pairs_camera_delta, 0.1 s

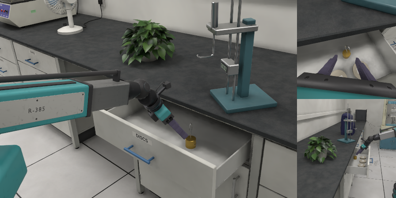R 127 127 1271, 59 61 53, 34 41 -85, 74. Camera 792, -6 -89 -45

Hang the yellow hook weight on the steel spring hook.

position x=+2 y=+2 z=+1
